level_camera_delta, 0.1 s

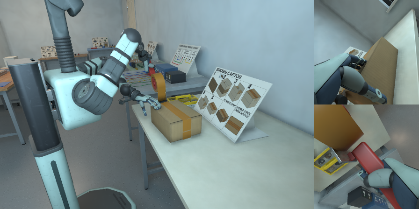R -11 245 1177, 82 38 42, -49 85 18, 0, tips 31 51 87, 16 27 65, 4 26 63, -7 23 61. L -50 417 926, 46 84 -28, -72 54 44, 81, tips 13 10 103, 18 -90 104, 4 -91 105, -10 -90 102. Base. Camera 1282, -2 38 93, 100 5 0

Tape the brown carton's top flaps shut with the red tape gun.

R502501498498500500500t498511493i501510479m500512482r499512480 L499509500502500503492t500501500i500504502m500511502r500499501 B500500500
